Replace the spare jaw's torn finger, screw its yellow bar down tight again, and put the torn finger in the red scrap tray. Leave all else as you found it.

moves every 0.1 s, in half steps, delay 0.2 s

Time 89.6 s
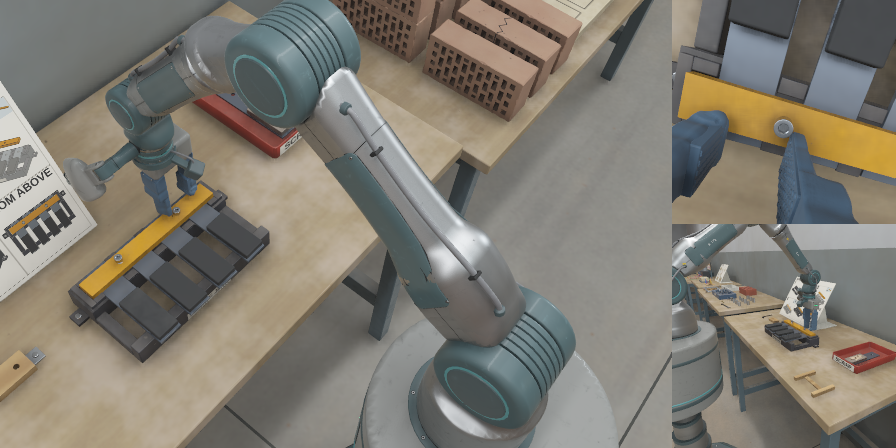C556 R444758433500600499437500422040e499629389

R539496490
R506500523
R471500547
R456500547
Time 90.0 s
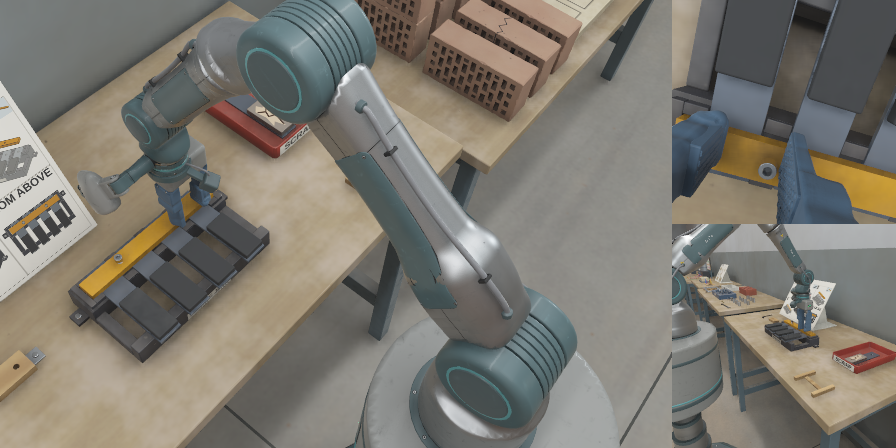C556 R450758427500600500437500422040e502624386

R466498521
R498498486
R533496458
R548496463
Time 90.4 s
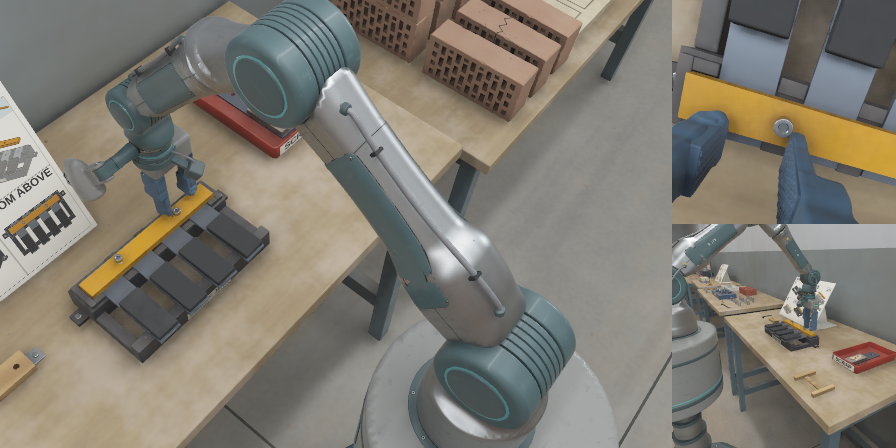C556 R443758433500600499437500422040e499629388

R539496490
R506498523
R471498547
R456498547
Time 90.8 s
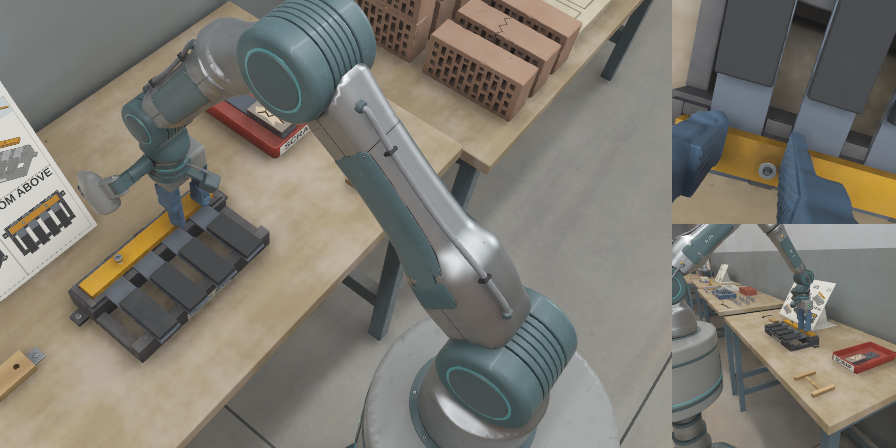C556 R451758427500600500437500422040e502625386

R464498522
R498498486
R533496458
R546496461
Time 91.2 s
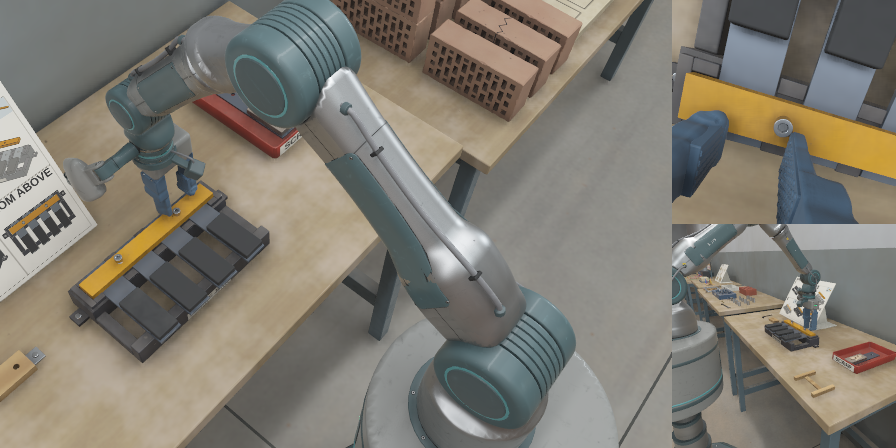C556 R443758433500600499437500422040e499629388

R536498488
R505500519
R470498543
R456498545
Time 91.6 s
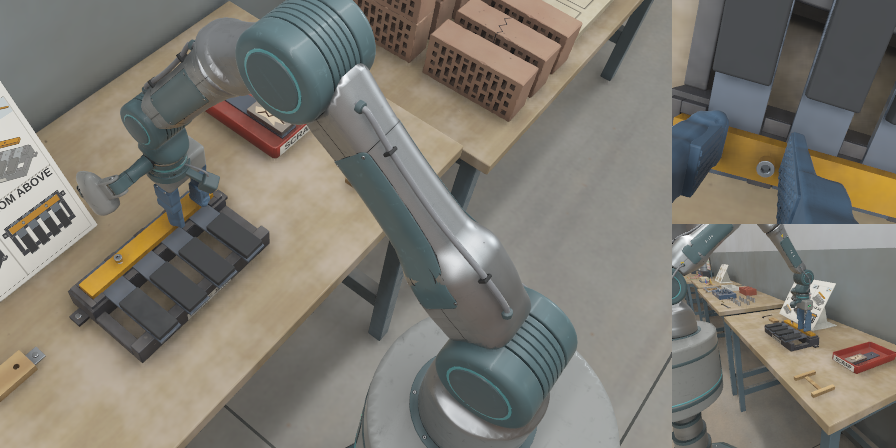C556 R450758427500600500437500422040e502625386

R464498522
R497498488
R533496460
R548496463
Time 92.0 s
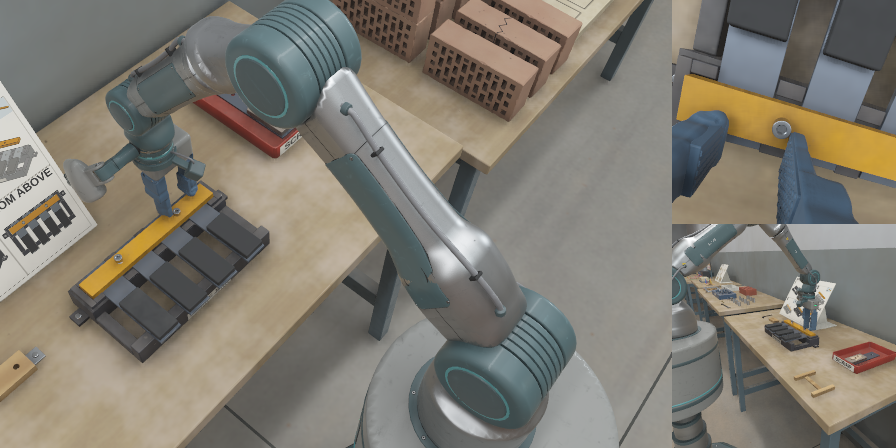C556 R444758433500600499437500422040e499629388

R536496487
R506498517
R478500535
R468498544
